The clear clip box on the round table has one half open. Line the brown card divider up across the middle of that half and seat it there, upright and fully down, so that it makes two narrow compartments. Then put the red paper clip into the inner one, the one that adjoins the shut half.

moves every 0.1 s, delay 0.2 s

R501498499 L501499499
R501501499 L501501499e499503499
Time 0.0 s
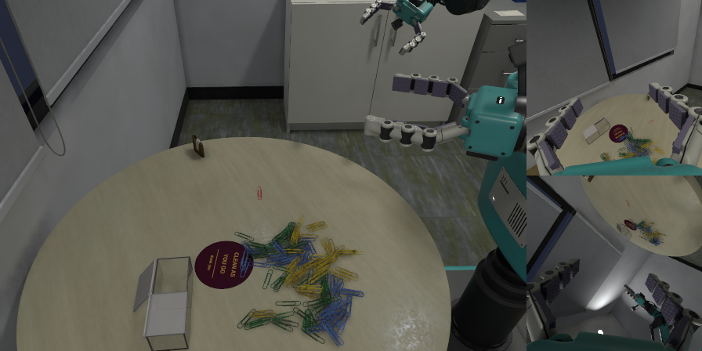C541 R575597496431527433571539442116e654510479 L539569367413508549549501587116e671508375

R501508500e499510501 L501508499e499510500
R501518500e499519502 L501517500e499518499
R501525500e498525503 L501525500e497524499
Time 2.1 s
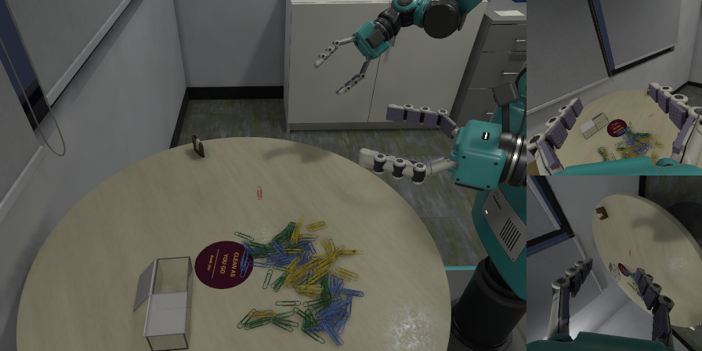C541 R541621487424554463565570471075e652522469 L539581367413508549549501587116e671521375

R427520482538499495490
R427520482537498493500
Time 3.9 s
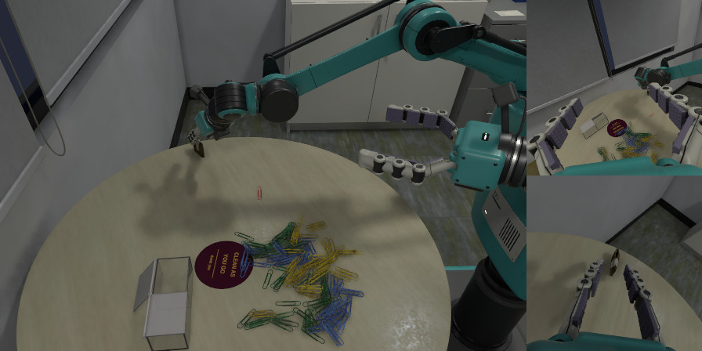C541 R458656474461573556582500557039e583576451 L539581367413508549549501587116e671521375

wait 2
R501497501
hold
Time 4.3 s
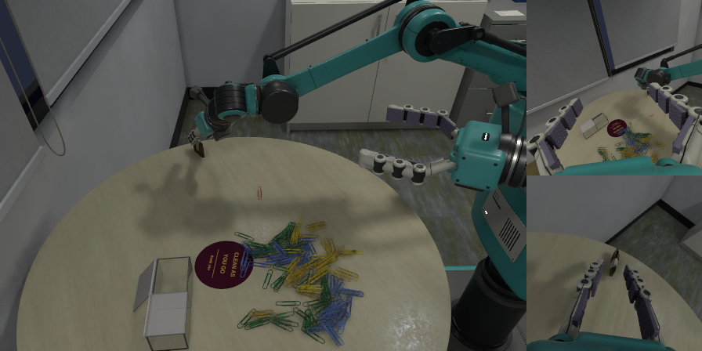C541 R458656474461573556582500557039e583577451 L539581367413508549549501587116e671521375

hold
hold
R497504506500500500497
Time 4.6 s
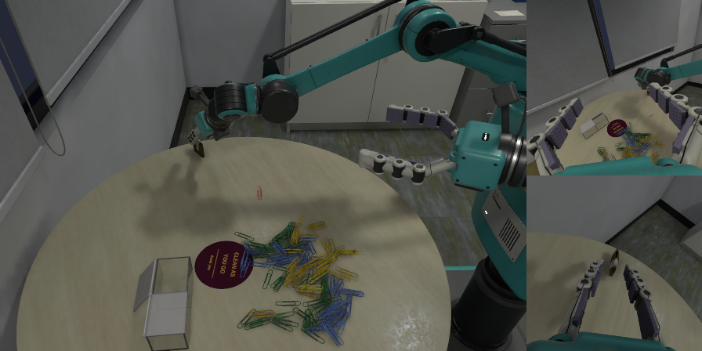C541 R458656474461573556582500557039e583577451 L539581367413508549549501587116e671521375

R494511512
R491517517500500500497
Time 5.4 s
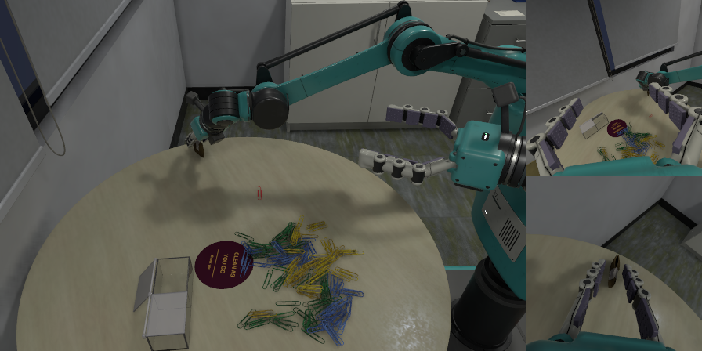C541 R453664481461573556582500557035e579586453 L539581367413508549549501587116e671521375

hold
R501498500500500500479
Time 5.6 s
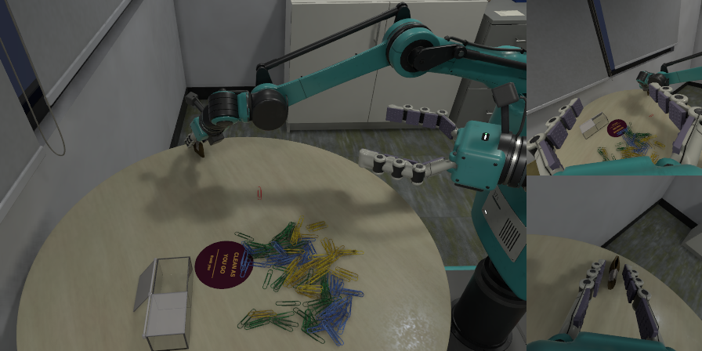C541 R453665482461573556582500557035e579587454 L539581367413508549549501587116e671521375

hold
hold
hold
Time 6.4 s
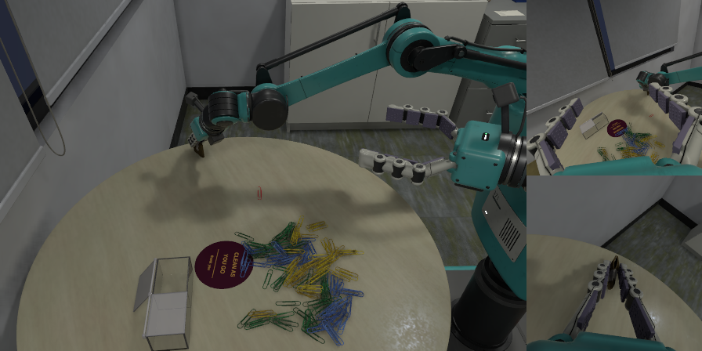C541 R453664482461573556582500557017e579587454 L539581367413508549549501587116e671521375

R501472500
R501472500
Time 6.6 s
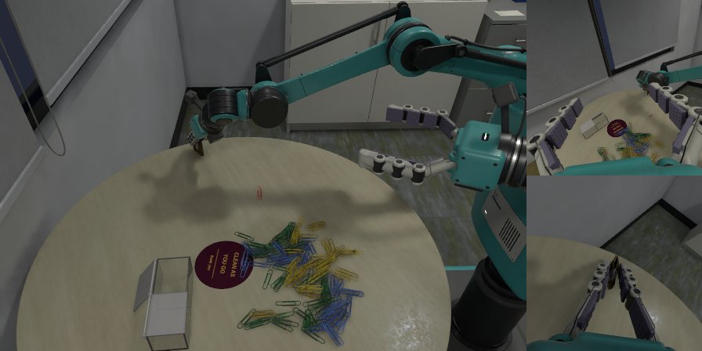C541 R453662482462573556582500557017e579586454 L539581367413508549549501587116e671521375

R501479500
hold
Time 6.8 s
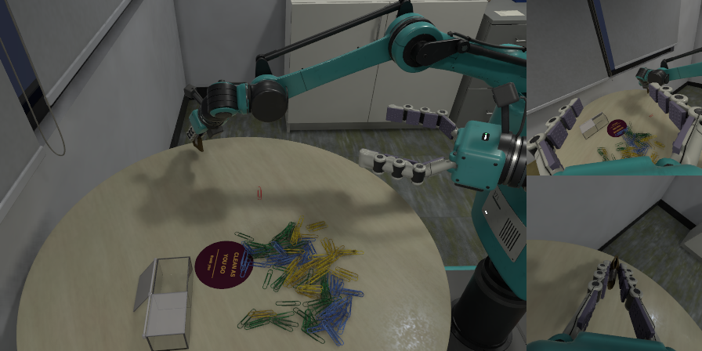C541 R453658482462573556582500557017e580583454 L539581367413508549549501587116e671521375

hold
hold
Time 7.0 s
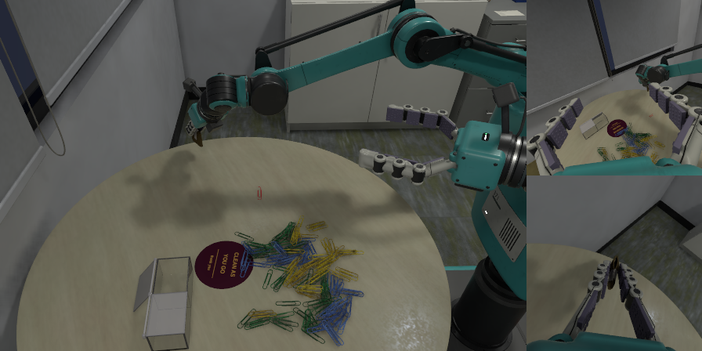C541 R453654482462573556582500557017e581581454 L539581367413508549549501587116e671521375

hold
R501491491
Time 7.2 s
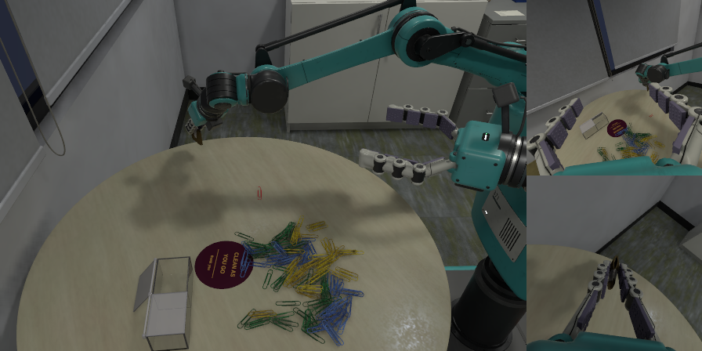C541 R453653482462573556582500557017e581581454 L539581367413508549549501587116e671521375

R501484479500499500500
R501475461499495499500
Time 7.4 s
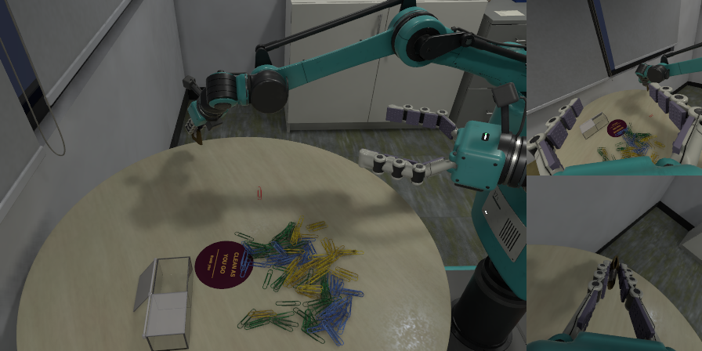C541 R453653482462573556582500557017e581581454 L539581367413508549549501587116e671521375

R501470447498490499500
R501472435498485498500
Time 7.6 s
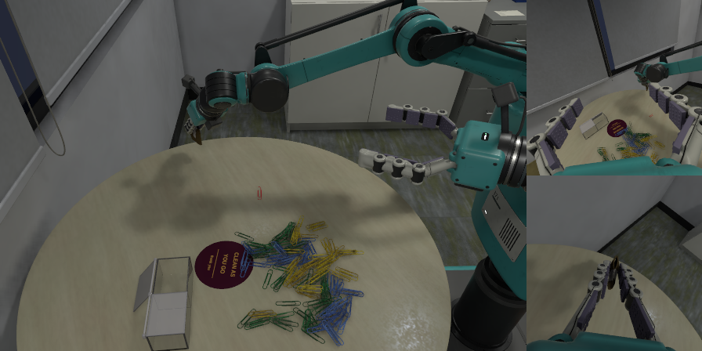C541 R453651478461573556582500557017e581580453 L539581367413508549549501587116e671521375

R500476427497480497500
R500485422497477497500
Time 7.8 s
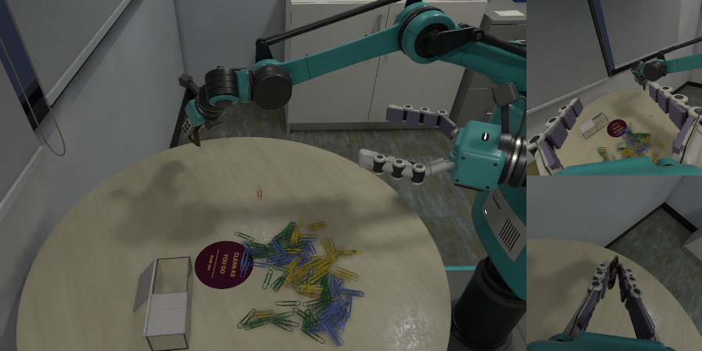C541 R453646469459574553579500562017e583577450 L539581367413508549549501587116e671521375

R500491419497474498500
R501496418497472499500
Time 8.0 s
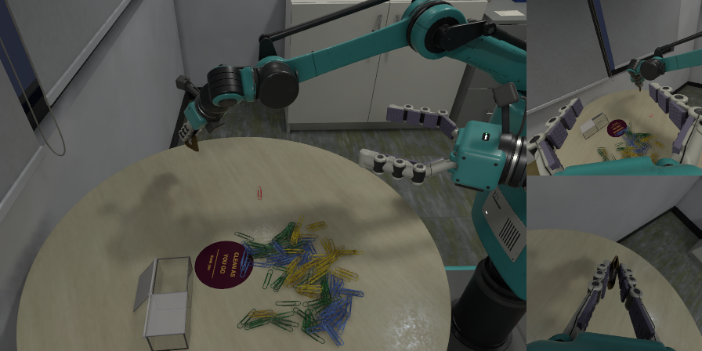C541 R453643457455576547571499570017e585573447 L539581367413508549549501587116e671521375

R502497418498470499500
R502498419498469500500
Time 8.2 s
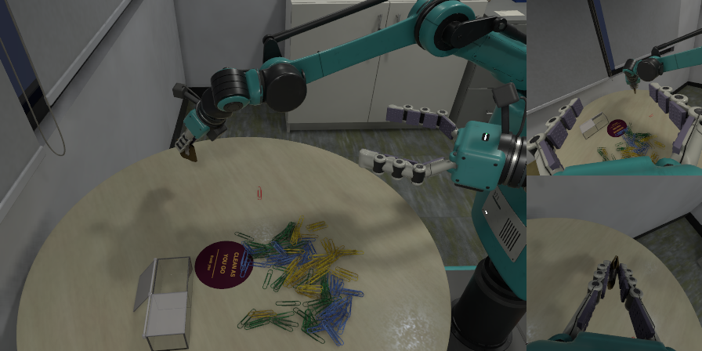C541 R453642443449577539560499580017e587571443 L539581367413508549549501587116e671521375

R502498418498469501500
R502499419499471503500
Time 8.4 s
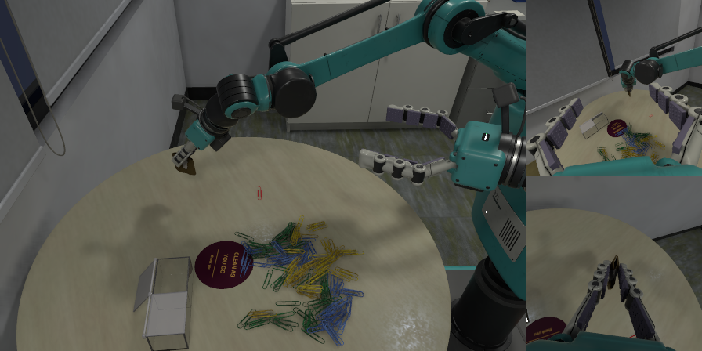C541 R453641430444578529546500589017e589568440 L539581367413508549549501587116e671521375

R502498419499472504500
R503498419500474504500
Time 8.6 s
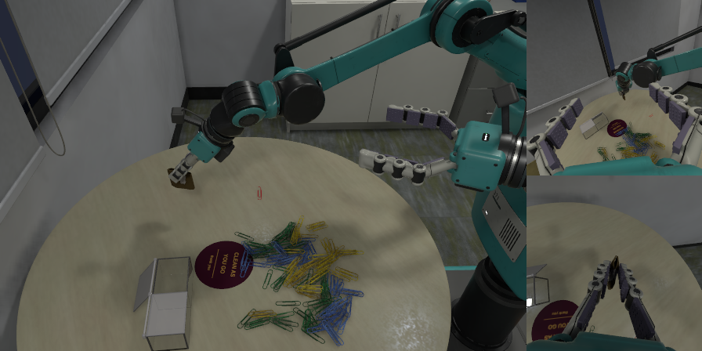C541 R454641416439577518530500596017e590567437 L539581367413508549549501587116e671521375

R503499420500477504500
R503502425500481504500
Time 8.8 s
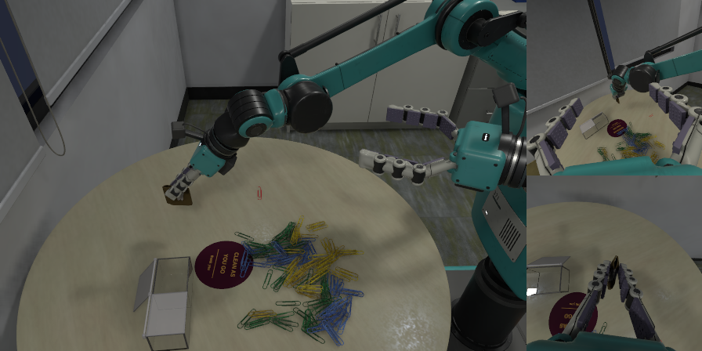C541 R454641403436576509515501599017e591566434 L539581367413508549549501587116e671521375

R503505431500486504500
R502509442500491502500
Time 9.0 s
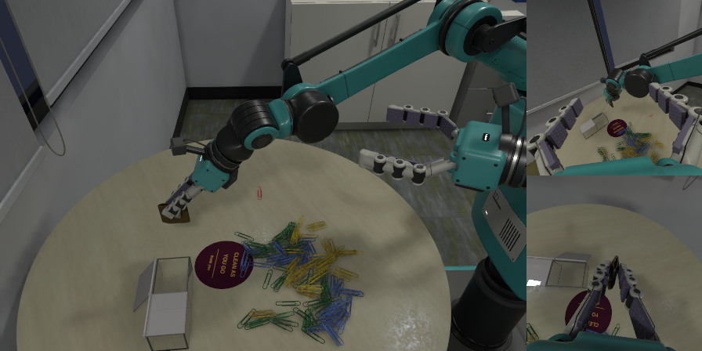C541 R454642390434575501502501600017e592568431 L539581367413508549549501587116e671521375

R502512454
R501514467
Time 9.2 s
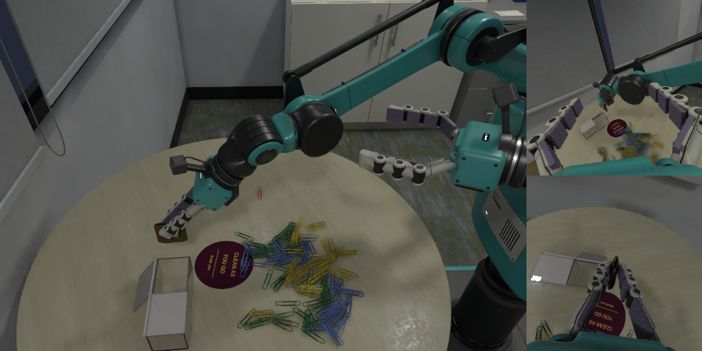C541 R455643378432574496494500600017e592571427 L539581367413508549549501587116e671521375

R502513477
R501509487499500501500
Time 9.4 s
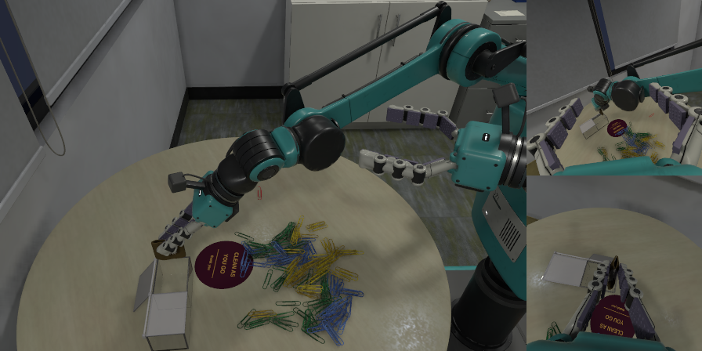C541 R455645371432573494492500600017e591576423 L539581367413508549549501587116e671521375

hold
hold
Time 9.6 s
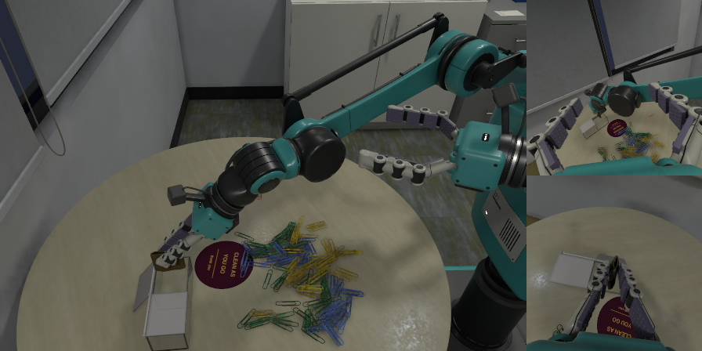C541 R455648367432573494492500600017e591580421 L539581367413508549549501587116e671521375

hold
hold
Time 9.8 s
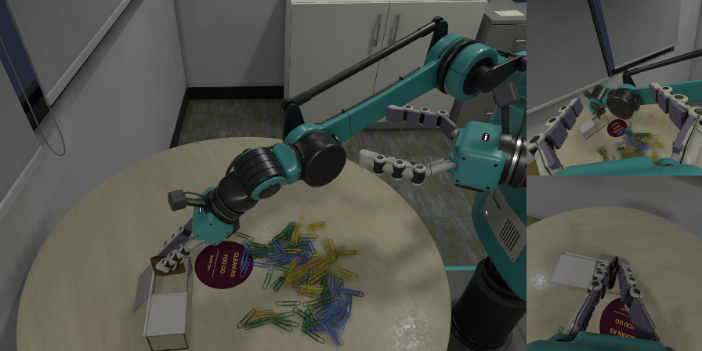C541 R455649366432573494492501600017e591582420 L539581367413508549549501587116e671521375

R502499501
R502500502499500500500
R502501502 L501498501
R502502502
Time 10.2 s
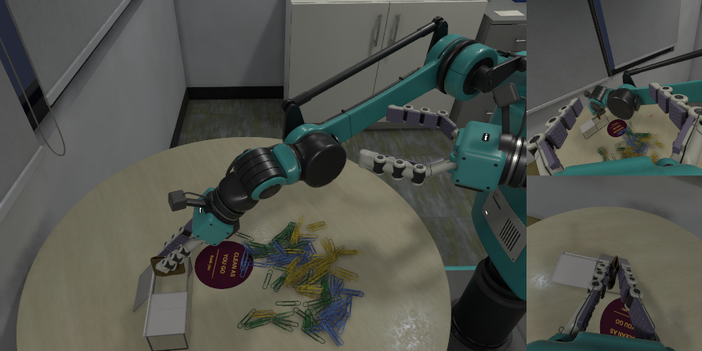C541 R455649366432573494491501600017e591582420 L539581367413508549549501587116e671521375

R502503501
R501504501
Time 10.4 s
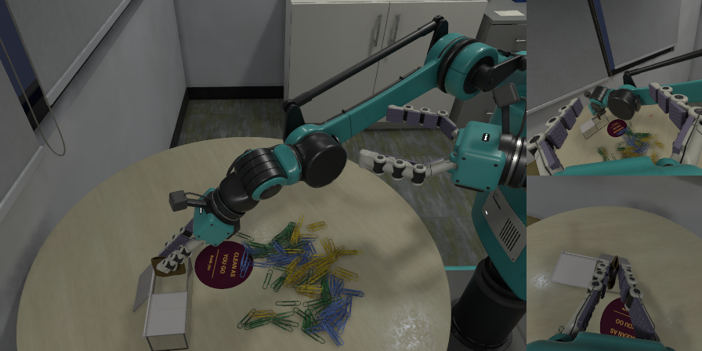C541 R455649366432573493492501600017e591581420 L539581367413508549549501587116e671521375

R501505501
R501505501
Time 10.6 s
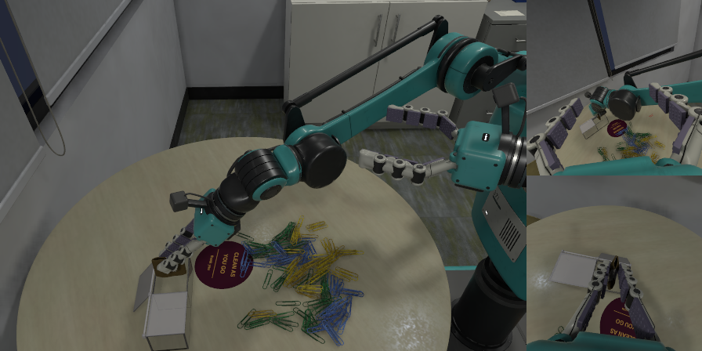C541 R455650366432573493491501600017e591581421 L539581367413508549549501587116e671521375

R501505501
R501505501
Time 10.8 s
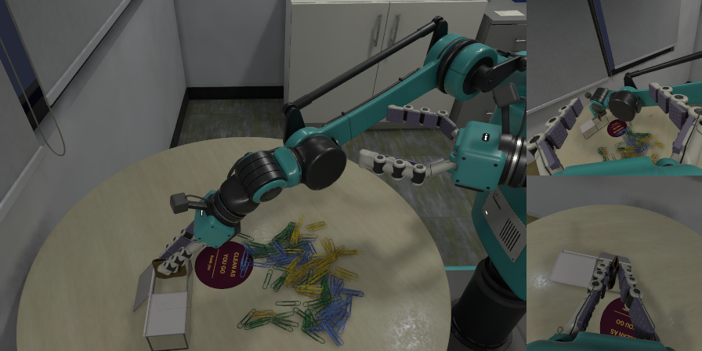C541 R455651366432573493491501600017e591582420 L539581367413508549549501587116e671521375

R501506501
R501506501
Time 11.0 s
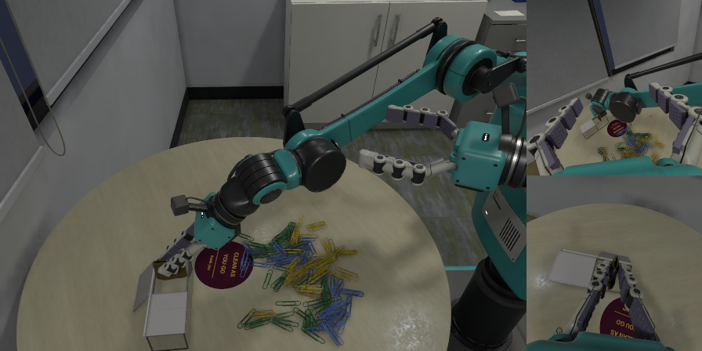C541 R455652366432573493491501600017e590582420 L539581367413508549549501587116e671521375

R501506501
R501505501
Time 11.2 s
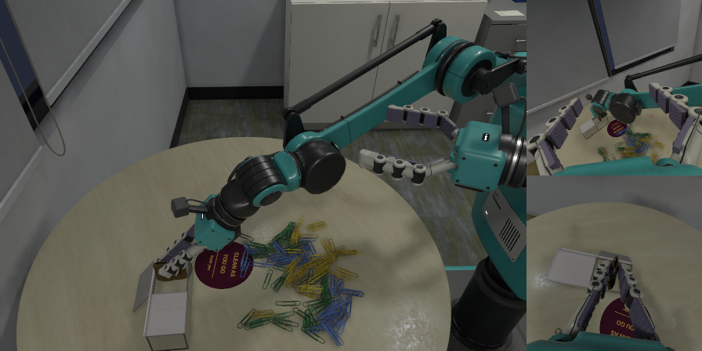C541 R455653366432573493492501600017e590583420 L539581367413508549549501587116e671521375

R501505501
R501505501
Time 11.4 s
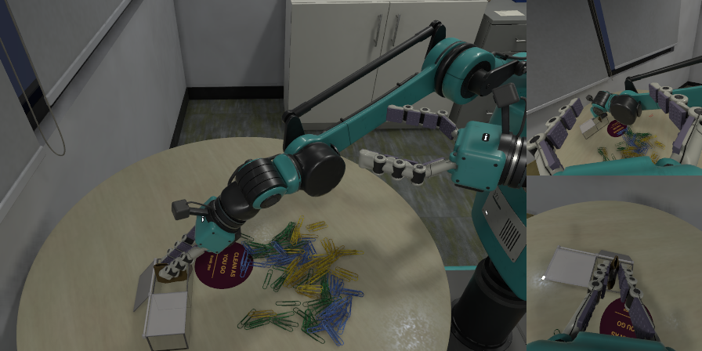C541 R455655366432573493491501600017e590584420 L539581367413508549549501587116e671521375

R501505501
R501505501
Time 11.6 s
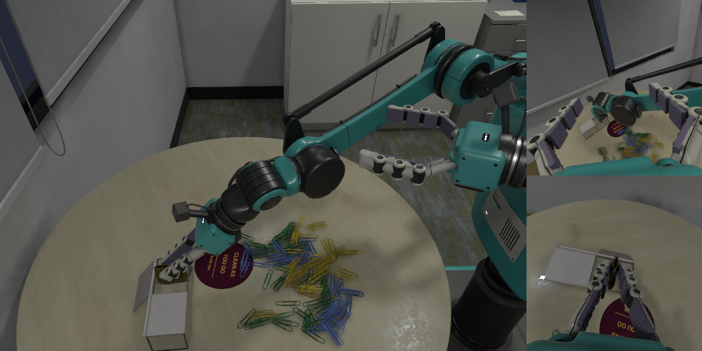C541 R455656366432573493491501600017e590584420 L539581367413508549549501587116e671521375

R501506501
R501506501
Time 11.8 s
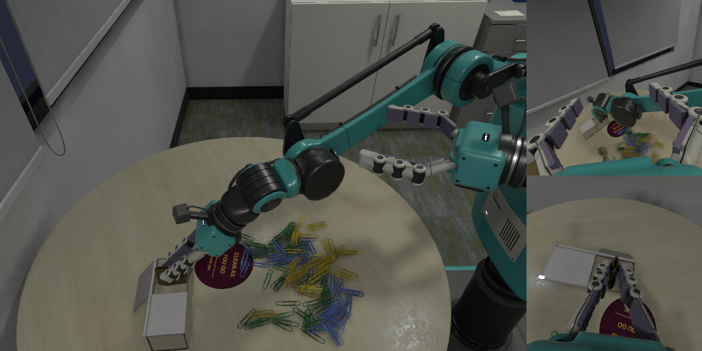C541 R455657366432573493491501600017e590585420 L539581367413508549549501587116e671521375

R501506501
R501505500
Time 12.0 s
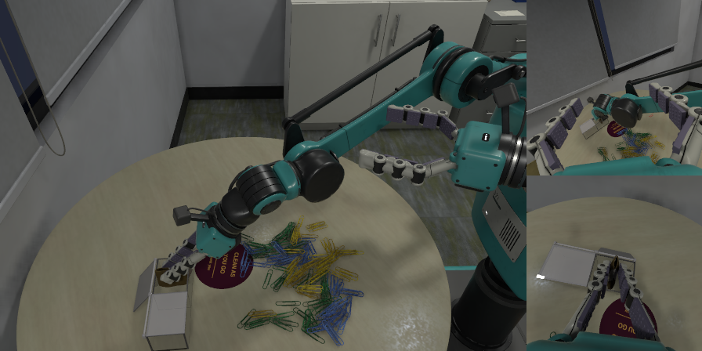C541 R455658366432573493491501600017e590586420 L539581367413508549549501587116e671521375

R501505500
R501505501
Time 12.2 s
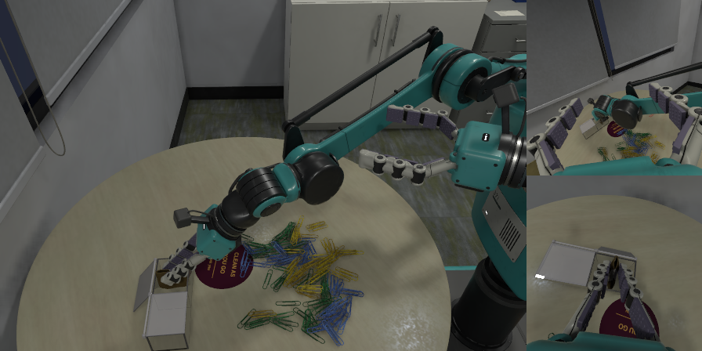C541 R455660366432573493491501600017e589586420 L539581367413508549549501587116e671521375

R501505501
R501505501
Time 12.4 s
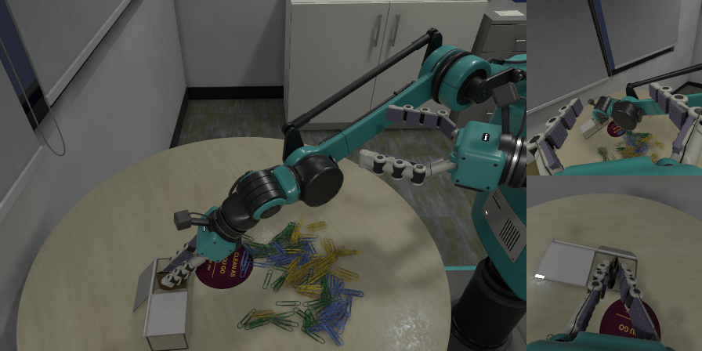C541 R455661366432573493492501600017e589587420 L539581367413508549549501587116e671521375

R501505501
R501505501
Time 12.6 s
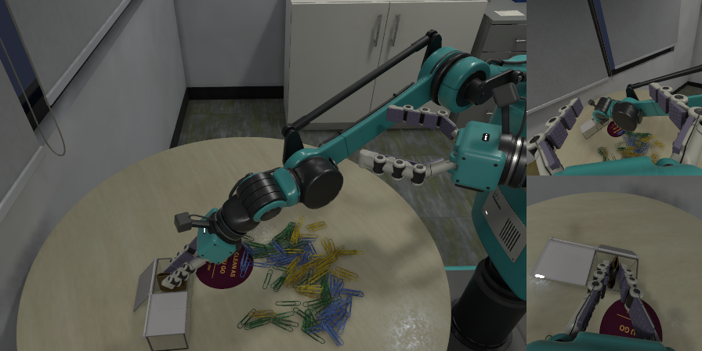C541 R455662366432573493491501600017e589588420 L539581367413508549549501587116e671521375

hold
hold
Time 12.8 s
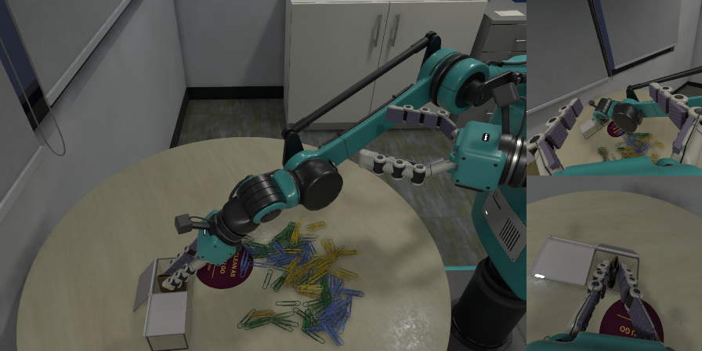C541 R455663366432573493491501600017e589588420 L539581367413508549549501587116e671521375

R501498501
hold
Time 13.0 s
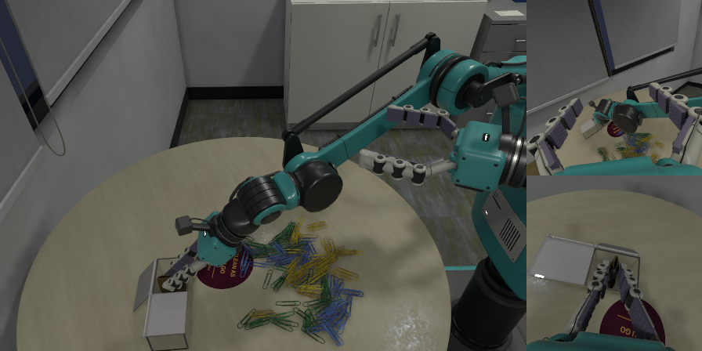C541 R455664366432573493491501600017e589589420 L539581367413508549549501587116e671521375

hold
hold
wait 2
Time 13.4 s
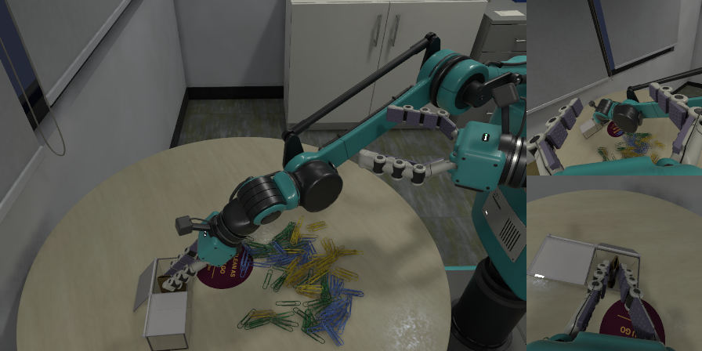C541 R455664366432573493491501600017e589589420 L539581367413508549549501587116e671521375

R501498501500500500511
hold
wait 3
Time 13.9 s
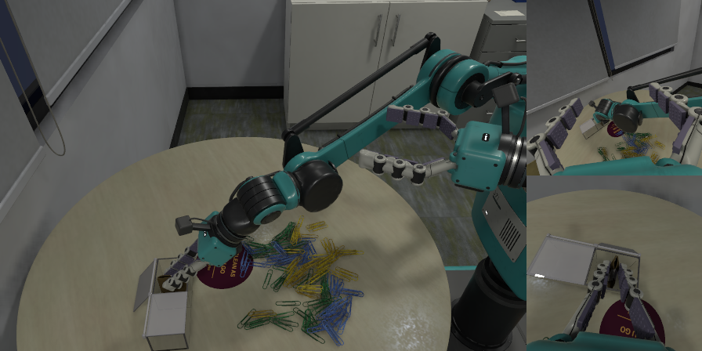C541 R455664366432573493491501600017e589589420 L539581367413508549549501587116e671521375

hold
R504494501
